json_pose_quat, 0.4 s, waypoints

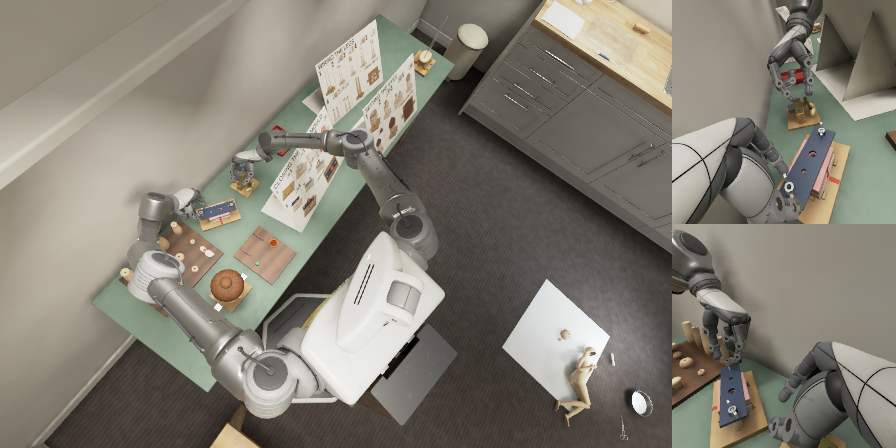R 699 -142 866, -30 53 -80, 87 50 0, 10, tips 15 32 134, 17 69 135, 7 47 80, -11 44 71. L 699 43 852, -28 -8 -96, -50 86 7, 19, tips 15 -26 134, 16 -74 136, 7 -48 70, -11 -46 62. Base. Camera 147 204 2151, 12 -37 -92, -69 -70 19
{"right": {"position": [0.699, -0.142, 0.866], "rotation": [0.275, -0.475, -0.820, -0.161], "gripper": 0.010, "thumb": [0.015, 0.032, 0.134], "index": [0.017, 0.069, 0.135], "middle": [0.007, 0.047, 0.080], "ring": [-0.011, 0.044, 0.071]}, "left": {"position": [0.699, 0.043, 0.852], "rotation": [0.148, 0.262, -0.954, 0.003], "gripper": 0.019, "thumb": [0.015, -0.026, 0.134], "index": [0.016, -0.074, 0.136], "middle": [0.007, -0.048, 0.070], "ring": [-0.011, -0.046, 0.062]}, "base": [0.000, 0.000, 0.000]}

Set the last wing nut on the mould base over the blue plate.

{"right": {"position": [0.699, -0.142, 0.867], "thumb": [0.016, 0.032, 0.134], "index": [0.016, 0.069, 0.135], "middle": [0.007, 0.047, 0.079]}, "left": {"position": [0.699, 0.043, 0.841], "rotation": [0.141, 0.271, -0.952, -0.001], "gripper": 0.004, "thumb": [0.015, -0.034, 0.133], "index": [0.017, -0.068, 0.134], "middle": [0.007, -0.048, 0.071], "ring": [-0.011, -0.045, 0.063]}}
